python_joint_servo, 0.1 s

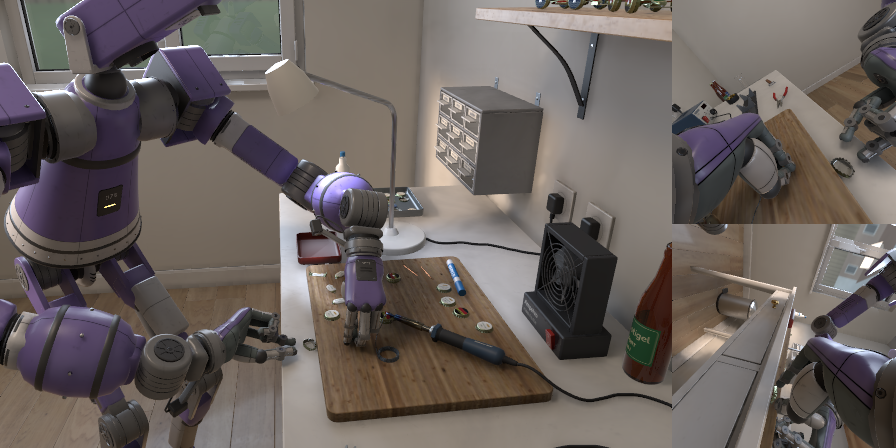R joints 87 40 -88 85 -15 37 -4, 516 22 775, 61 72 -34, -72 68 14, 7, tips 11 30 122, 19 60 128, 6 44 74, -10 40 65. L joints 77 29 -41 84 62 -65 -12, 603 86 790, -3 -11 -99, -71 71 -6, 0, tips 12 -39 119, 22 -44 124, 4 -48 122, -10 -42 60. Torso joints 346. Camera 1049 -498 1316, -58 71 -40, 78 63 -1
right.servo_j([1.516, 0.694, -1.536, 1.486, -0.257, 0.648, -0.066])
right.gripper.move(0.007)
right.move_thumb(0.011, 0.030, 0.122)
right.move_index(0.019, 0.060, 0.128)
right.move_middle(0.006, 0.044, 0.074)
right.move_ring(-0.010, 0.040, 0.065)
left.servo_j([1.347, 0.509, -0.723, 1.462, 1.090, -1.135, -0.213])
left.gripper.move(0.000)
left.move_thumb(0.012, -0.039, 0.119)
left.move_index(0.022, -0.044, 0.124)
left.move_middle(0.004, -0.048, 0.122)
left.move_ring(-0.010, -0.042, 0.060)
torso.move(0.346)

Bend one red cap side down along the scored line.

right.servo_j([1.586, 0.652, -1.585, 1.397, -0.322, 0.784, -0.063])
right.gripper.move(0.010)
right.move_thumb(0.012, 0.029, 0.123)
right.move_index(0.018, 0.064, 0.127)
right.move_ring(-0.010, 0.040, 0.066)
left.servo_j([1.330, 0.504, -0.735, 1.430, 1.088, -1.127, -0.235])
left.move_thumb(0.012, -0.038, 0.118)
left.move_index(0.024, -0.048, 0.126)
left.move_middle(0.003, -0.052, 0.126)
